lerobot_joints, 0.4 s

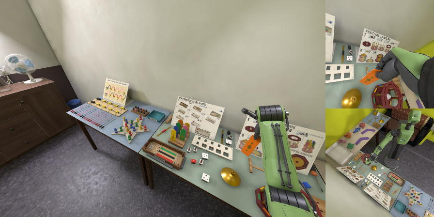R joints 40 33 93 -110 42, 565 -445 1114, -2 -1 -100, 52 -85 0, 0, tips 15 39 124, 23 53 125, 6 53 125, -10 43 56. Torso joints 792. Base. Camera 138 8 1564, 81 8 -58, 10 -99 0
{"j1.pos": 40.0, "j2.pos": 33.0, "j3.pos": 93.3, "j4.pos": -109.8, "j5.pos": 41.7, "grip.pos": 0, "thumb_x.pos": 15.0, "thumb_y.pos": 38.5, "thumb_z.pos": 123.7, "index_x.pos": 23.3, "index_y.pos": 52.5, "index_z.pos": 125.3, "middle_x.pos": 5.6, "middle_y.pos": 52.9, "middle_z.pos": 125.2, "ring_x.pos": -9.9, "ring_y.pos": 42.9, "ring_z.pos": 55.5, "t1.pos": 792.0, "forward.pos": 0.0, "left.pos": 0.0, "turn_left.pos": 0.0}

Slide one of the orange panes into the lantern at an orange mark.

{"j1.pos": 40.0, "j2.pos": 33.0, "j3.pos": 93.4, "j4.pos": -109.9, "j5.pos": 41.7, "grip.pos": 0, "thumb_x.pos": 17.2, "thumb_y.pos": 53.2, "thumb_z.pos": 118.3, "index_x.pos": 22.3, "index_y.pos": 44.6, "index_z.pos": 122.3, "middle_x.pos": 5.3, "middle_y.pos": 46.6, "middle_z.pos": 122.2, "ring_x.pos": -9.9, "ring_y.pos": 42.9, "ring_z.pos": 55.4, "t1.pos": 792.0, "forward.pos": 0.0, "left.pos": 0.0, "turn_left.pos": -12.6}
